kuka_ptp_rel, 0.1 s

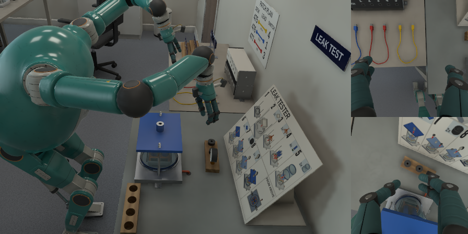R joints 120 61 -76 89 -87 87 -60, 606 -157 166, 17 2 -98, 41 -91 6, 37, tips 0 -28 145, 12 27 147, -12 27 146. L joints 127 88 -77 125 -88 81 -27, 502 220 220, 39 -4 -92, -8 -100 0, 126, tips 0 84 140, 12 -83 142, -12 -82 141. Torso joints 360. Base. Camera 437 -1021 775, 5 81 -58, 100 -2 6

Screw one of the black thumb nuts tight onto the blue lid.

R: PTP_REL {A1 -1.09, A2 -3.77, A3 -0.55, A4 -6.56, A5 0.56, A6 0.73, A7 -8.53}
L: PTP_REL {A1 0.05, A2 -0.02, A3 0.02, A4 0.07, A5 0.01, A6 0.05, A7 0.09}
